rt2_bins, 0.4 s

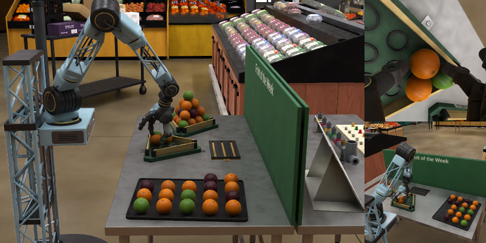R 487 57 72, -21 27 -94, -58 74 34, 55, tips 0 -40 176, 30 95 176, 0 38 178, -30 95 176. Base. Camera 487 -2325 845, 5 96 -28, 100 -5 -1

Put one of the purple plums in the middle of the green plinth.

0 152 79 147 125 126 112 141 128 125 128 128 149 116 128 131 128 128 147 116 128 128 128
